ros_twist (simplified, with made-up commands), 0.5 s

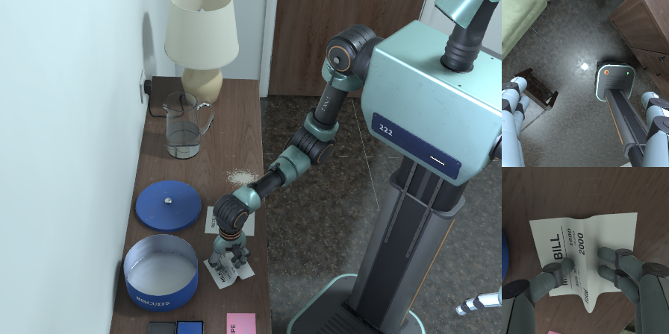R 412 -284 816, 0 0 -100, -95 32 0, 26, tips 0 -21 144, 12 22 146, -12 22 146. L 411 363 1284, 0 0 -100, 0 -100 0, 126, tips 0 75 145, 12 -74 147, -12 -74 147. Camera 1075 334 2149, -53 -45 -72, -69 72 6

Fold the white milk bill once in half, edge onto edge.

right_twist: {linear: {x: 0.000, y: -0.001, z: 0.013}, angular: {x: 0.00, y: 0.00, z: 0.00}}
right_gripper: {position: 0.015}
right_thumb: {thumb_x: 0.000, thumb_y: 0.012, thumb_z: -0.003}
right_index: {index_x: 0.000, index_y: -0.010, index_z: -0.003}
right_middle: {middle_x: 0.000, middle_y: -0.009, middle_z: -0.001}
left_twist: {linear: {x: 0.000, y: 0.000, z: 0.000}, angular: {x: 0.00, y: 0.00, z: 0.00}}
left_gripper: {position: 0.126}
left_thumb: {thumb_x: 0.000, thumb_y: 0.000, thumb_z: 0.000}
left_index: {index_x: 0.000, index_y: 0.000, index_z: 0.000}
left_middle: {middle_x: 0.000, middle_y: 0.000, middle_z: 0.000}
